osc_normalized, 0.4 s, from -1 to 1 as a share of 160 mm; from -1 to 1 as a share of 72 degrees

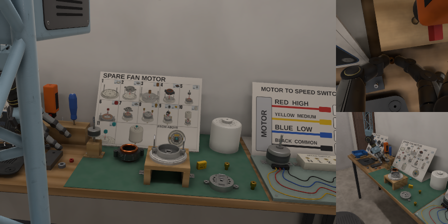R 686 276 808, 37 -10 -92, -13 -99 6, 7, tips 0 -17 175, 30 114 165, 0 14 178, -30 108 170. Base. Camera -286 -278 1285, 95 6 -32, 9 -99 6

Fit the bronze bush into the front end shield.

[-0.007, -0.034, 0.289, 0.000, 0.000, -0.017, 1.00, 0.000, 0.000, 0.000, 0.000, -0.061, 0.037, 0.000, 0.013, 0.007, 0.000, -0.014, 0.009, 0.000, 0.000, 0.000]
